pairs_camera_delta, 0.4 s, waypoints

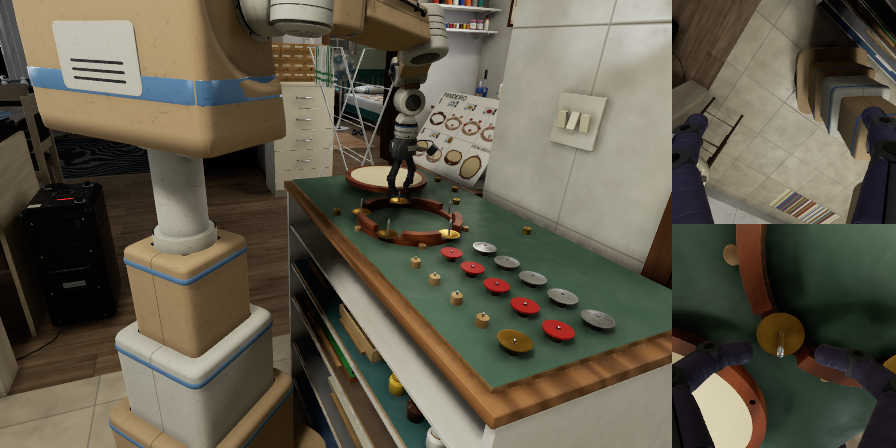R 175 -89 1104, -3 91 40, -57 32 -76, 46, tips 0 -32 130, 0 31 130. L -467 -443 1105, -3 92 39, 88 21 -42, 126, tips 0 75 146, 0 -74 147. Base. Camera 1290, 3 -92 -40

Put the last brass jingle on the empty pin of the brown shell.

R: position x=+21 y=+43 z=-140 rotation rx=-0.4 ry=+2.6 rz=+1.6 thumb thumb_x=+0 thumb_y=-1 thumb_z=+0 index index_x=+0 index_y=+0 index_z=+0 | L: position x=+1 y=+0 z=-2 rotation rx=+0.1 ry=+0.0 rz=+0.1 | base forward=+0 left=+0 turn_left=+0.0
